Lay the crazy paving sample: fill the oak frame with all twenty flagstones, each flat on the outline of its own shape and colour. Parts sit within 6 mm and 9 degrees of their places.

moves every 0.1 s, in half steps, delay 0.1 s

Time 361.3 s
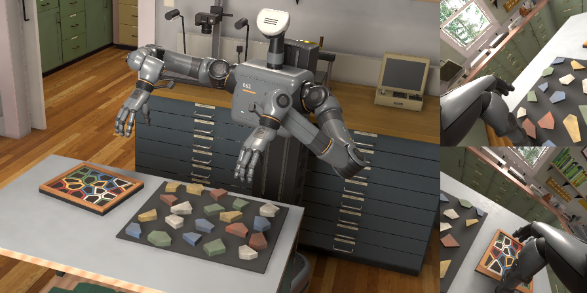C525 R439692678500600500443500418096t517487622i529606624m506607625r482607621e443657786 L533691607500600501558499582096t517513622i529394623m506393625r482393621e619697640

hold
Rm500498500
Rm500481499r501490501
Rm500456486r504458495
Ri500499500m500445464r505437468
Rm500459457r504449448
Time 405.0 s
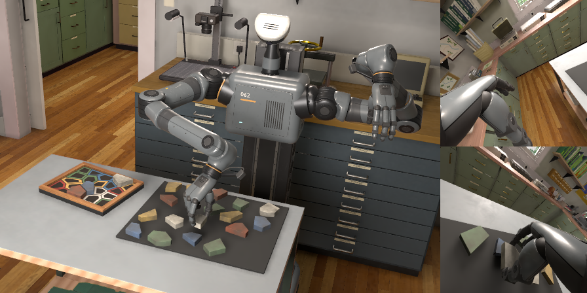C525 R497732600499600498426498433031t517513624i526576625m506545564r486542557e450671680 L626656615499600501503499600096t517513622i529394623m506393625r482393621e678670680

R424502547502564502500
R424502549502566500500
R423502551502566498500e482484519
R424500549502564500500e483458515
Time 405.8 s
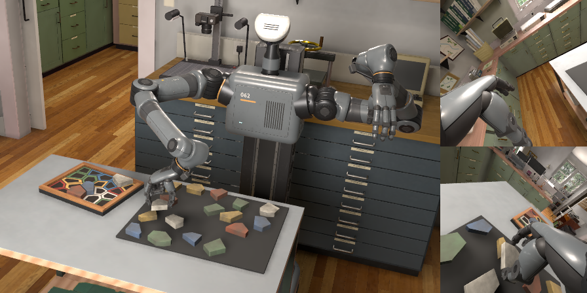C525 R465732622499600500403499523031t517513624i526576625m506545564r486542557e443662688 L626656615499600501503499600096t517513622i529394623m506393625r482393621e678670680

R424498549502564500500e485478526
R424498549502564500500e482490529
R424498547500564500500e482498529
R424500549500564500500e479508535
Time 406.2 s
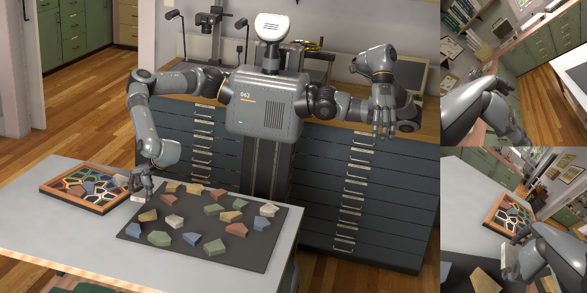C525 R446732634499600501429499570031t517513624i526576625m506545564r486542557e439657694 L626656615499600501503499600096t517513622i529394623m506393625r482393621e678670681

R426500547500562500500e482508531
R426500549502564500500e484508534
R426500549502562500500
R426500547500560500500
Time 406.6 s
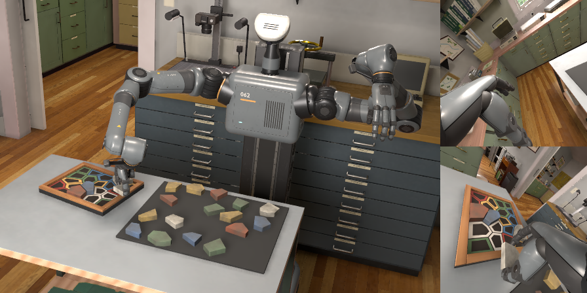C525 R430732644500600501471499596031t517513624i526576625m506545564r486542557e435659702 L626656615499600501503499600096t517513622i529394623m506393625r482393621e678670680

R428500546500558500500
R437500541500552500500
R449502533500542500500
R467504522500528500500
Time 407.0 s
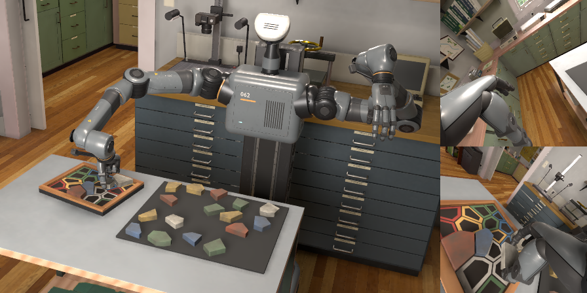C525 R416733653501600501509498600031t517513624i526576625m506545564r486542557e433661708 L626656615499600501503499600096t517513622i529394623m506393625r482393621e678670680

R481506513500518502500
R491508506500510502500
R498508502
R500506500
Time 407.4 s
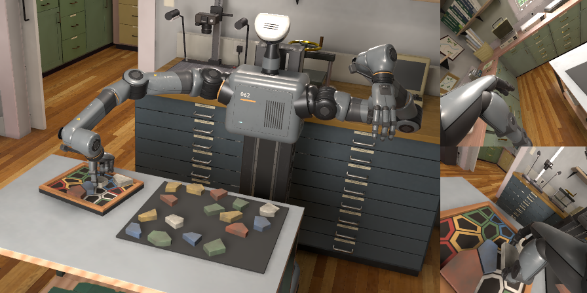C525 R409734658501600501529499596031t517513624i526576625m506545564r486542557e432663709 L626656615499600501503499600096t517513622i529394623m506393625r482393621e678670680

R500504500
hold
hold
hold
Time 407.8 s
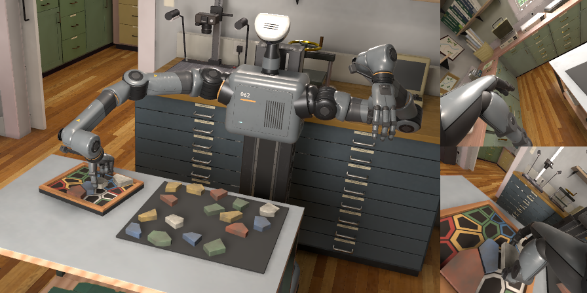C525 R409735658501600501530499595031t517513624i526576625m506545564r486542557e432663709 L626656615499600501503499600096t517513622i529394623m506393625r482393621e678670681

hold
R502498498503502505500
R502498498507502507500
R502498498
R502500500
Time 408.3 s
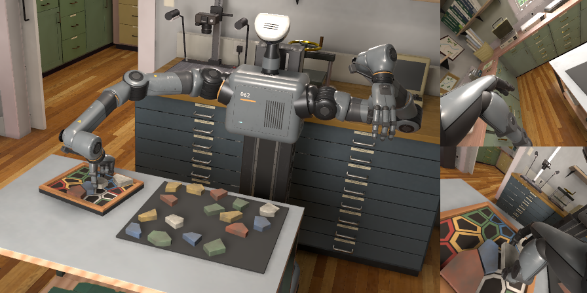C525 R409735657498600504530497595031t517513624i526576625m506545564r486542557e433663708 L626656615499600501503499600096t517513622i529394623m506393625r482393621e678670681

R500506502
R500510502
R500510500
R498512498
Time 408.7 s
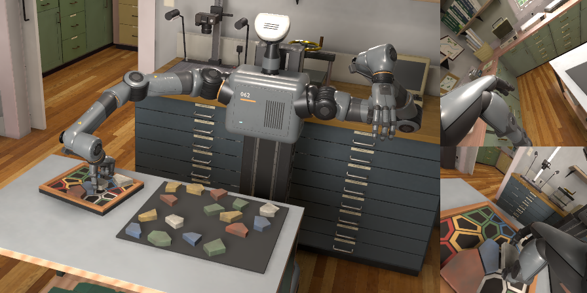C525 R409736658498600504530497595031t517513624i526576625m506545564r486542557e433664707 L626656615499600501503499600096t517513622i529394623m506393625r482393621e678670681

R498512500
R498512500
R498510502
R496510501
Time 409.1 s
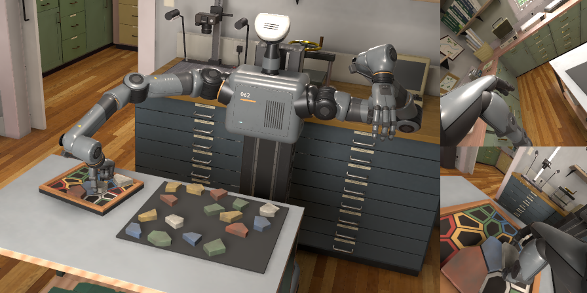C525 R409739657498600504530497595031t517513624i526576625m506545564r486542557e433665707 L626656615499600501503499600096t517513622i529394623m506393625r482393621e678670681

R498508500
hold
R500500500
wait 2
Rt501504500i500496500
R500498500t501500500i500499500
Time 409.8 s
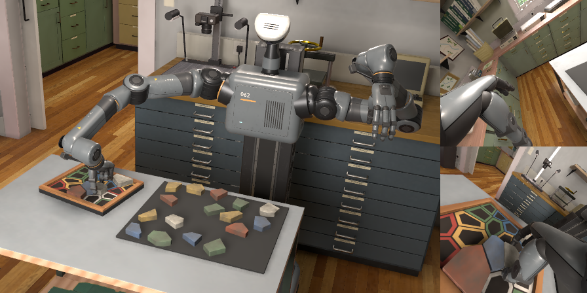C525 R409741657498600504530497595031t517513624i526576625m506545564r486542557e433666706 L626656615499600501503499600096t517513622i529394623m506393625r482393621e678670681

Rt500499500i500501500
Rt500498500i500501500
R500492500t500498500i500502500
R500486500t500497500i500503500
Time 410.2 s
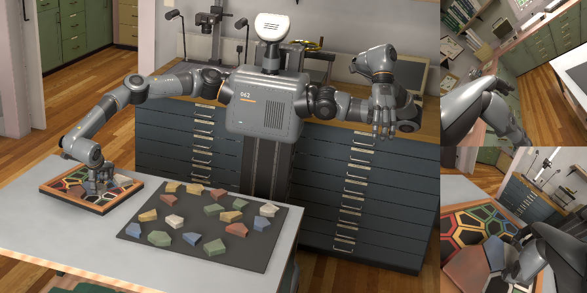C525 R409741657498600504530497595033t517512624i526578625m506545564r486542557e433666706 L626656615499600501503499600096t517513622i529394623m506393625r482393621e678670681

R500478500i500503500
R500472500t500499500i500504500m500499505r500499504
R504472501500496500500t500501500m500500506r500499505
R508476500500490500500i500501500m500500506r500499505
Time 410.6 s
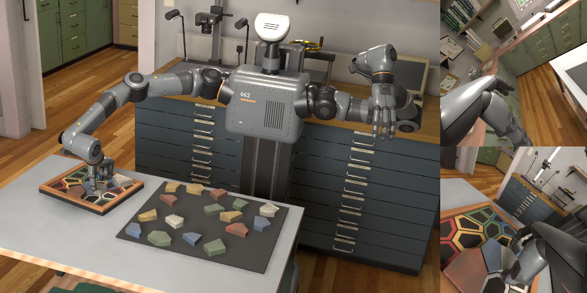C525 R408736657498600504530497595037t517509624i527581625m506545565r487542558e433664707 L626656615499600501503499600096t517513622i529394623m506393625r482393621e678670681

R521482496500478500500m500500506r500499505
R536490494500466500500m500499505r500499505
R550496495500452498500
R558498495500440498500m500500502
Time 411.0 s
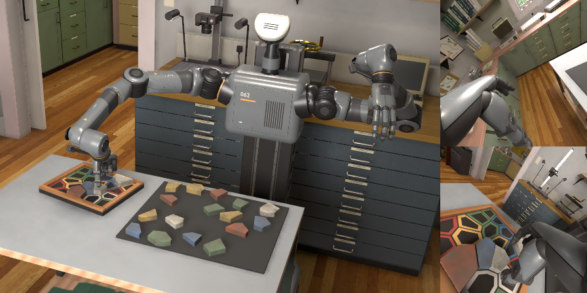C525 R413732657497600503515497599036t517510624i527582625m506544573r487540565e432661709 L626656615499600501503499600096t517513622i529394623m506393625r482393621e678670681

R567500492500434498500
R567500492500432498500
R569500492500432498500e501480504
R569500492500432498500e504476501
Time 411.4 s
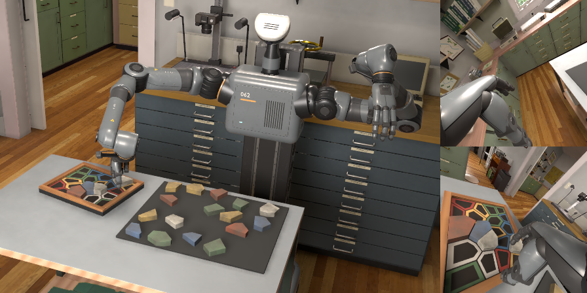C525 R427732655497600502467497594036t517510624i527582625m506544575r487540566e432657712 L626656615499600501503499600096t517513622i529394623m506393625r482393621e678670681

R567500492500432498500e502486502
R569498492502430498500e502490498
R569500492502430500500
R569500492500432500500
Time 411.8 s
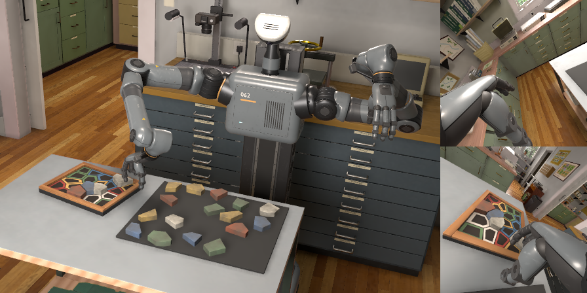C525 R441732653497600501424497565036t517510624i527582625m506544575r487540566e433653712 L626656615499600501503499600096t517513622i529394623m506393625r482393621e678670680

R569500491500432498500
R567500492502432498500
R567500492502432498500
R562500493500436498500
